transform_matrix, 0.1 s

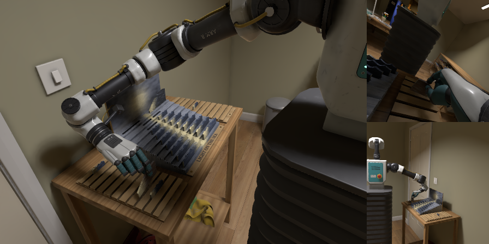R 212 -436 914, -15 37 -92, -5 92 38, 0, tips 19 60 116, 21 73 127, 7 43 74, -10 40 66, -22 39 60. Base. Camera 457 -19 1354, -61 -60 -52, -67 74 -6
matrix: -0.987 -0.051 -0.152 0.212 -0.105 0.923 0.370 -0.436 0.122 0.381 -0.916 0.914; gripper: 0.000; thumb: 0.019 0.060 0.116; index: 0.021 0.073 0.127; middle: 0.007 0.043 0.074; ring: -0.010 0.040 0.066; little: -0.022 0.039 0.060
base: 0.000 0.000 0.000

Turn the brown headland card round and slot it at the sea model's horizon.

matrix: -0.950 0.062 -0.307 0.228 -0.005 0.977 0.212 -0.439 0.313 0.202 -0.928 0.929; thumb: 0.020 0.064 0.113; index: 0.021 0.070 0.126; ring: -0.010 0.040 0.065; little: -0.021 0.039 0.060
base: 0.000 0.000 0.001
